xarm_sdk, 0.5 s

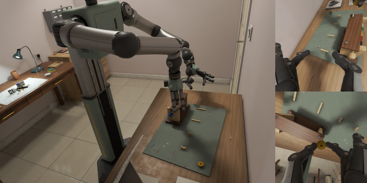R 505 -11 172, 0 0 -100, 50 -86 0, 22, tips 0 -20 144, 23 89 140, 0 20 146, -23 89 140. L 561 226 147, 46 -68 -57, -89 -35 -30, 62, tips 0 40 145, 23 -102 129, 0 -39 146, -23 -96 134. Base. Camera 814 -811 762, -49 71 -51, 86 49 -15
right.set_servo_cartesian([505.0, -11.2, 172.2, -179.7, 0.1, 30.2])
right.set_gripper_position(145)
right.move_thumb(0.0, -19.7, 144.1)
right.move_index(23.0, 88.6, 139.8)
right.move_middle(0.0, 19.6, 146.4)
right.move_ring(-23.0, 89.0, 140.0)
left.set_servo_cartesian([560.9, 225.9, 147.3, -152.0, -49.7, -90.7])
left.set_gripper_position(416)
left.move_thumb(0.0, 40.4, 144.6)
left.move_index(23.0, -102.5, 129.1)
left.move_middle(0.0, -39.0, 146.1)
left.move_ring(-23.0, -96.4, 134.5)
base.move(0.0, 0.0, 0.0)

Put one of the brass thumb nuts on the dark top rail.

right.set_servo_cartesian([506.7, -2.3, 166.3, -179.6, -0.3, 32.3])
right.set_gripper_position(42)
right.move_thumb(0.0, -16.9, 143.1)
right.move_index(23.0, 88.7, 139.8)
right.move_middle(0.0, 14.6, 145.0)
right.move_ring(-23.0, 93.7, 136.3)
left.set_servo_cartesian([561.2, 224.7, 147.3, -152.0, -49.7, -90.7])
left.set_gripper_position(423)
left.move_thumb(0.0, 41.2, 144.6)
left.move_index(23.0, -102.6, 129.0)
left.move_ring(-23.0, -101.7, 129.5)
